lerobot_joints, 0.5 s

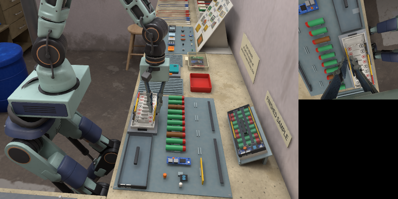R joints -14 16 -23 127 9 39 75, 393 -47 862, -1 -1 -100, -100 0 1, 14. Torso joints 282. Camera 439 -811 1421, -7 82 -57, 100 8 -1
{"j1.pos": -13.7, "j2.pos": 15.8, "j3.pos": -22.9, "j4.pos": 127.3, "j5.pos": 8.8, "j6.pos": 38.7, "j7.pos": 74.9, "grip.pos": 10, "t1.pos": 282.1}

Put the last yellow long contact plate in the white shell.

{"j1.pos": -5.9, "j2.pos": 15.5, "j3.pos": -19.8, "j4.pos": 121.1, "j5.pos": 6.7, "j6.pos": 44.3, "j7.pos": 46.6, "grip.pos": 10, "t1.pos": 282.1}
